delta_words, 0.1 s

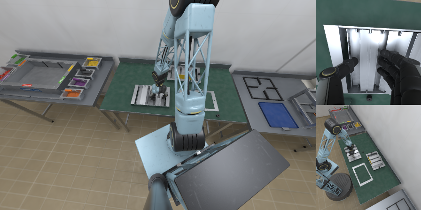R 7 796 561, -2 100 2, -100 -2 8, 58, tips 0 -42 176, 30 41 178, 0 40 178, -30 39 178. Base. Camera 836, 0 86 51, 100 0 0

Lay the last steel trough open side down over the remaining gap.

R right 2 up 1 open 1t500499500i500501500m500501500r500501500 B500500500
